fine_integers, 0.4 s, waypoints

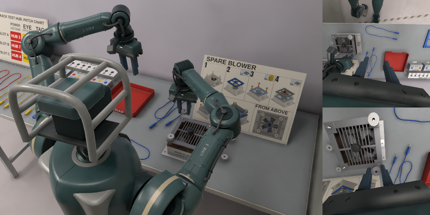R 510 48 142, 1 1 -100, -32 95 1, 26. L 397 209 354, 1 -1 -100, 0 100 -1, 42. Base. Camera -224 -486 968, 56 50 -66, 62 -78 -7
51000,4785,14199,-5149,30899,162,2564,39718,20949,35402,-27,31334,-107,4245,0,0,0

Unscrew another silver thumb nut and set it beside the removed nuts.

51861,-992,15522,5918,30882,150,1783,39666,20802,35365,-19,31414,-5,4244,-50,-19,0
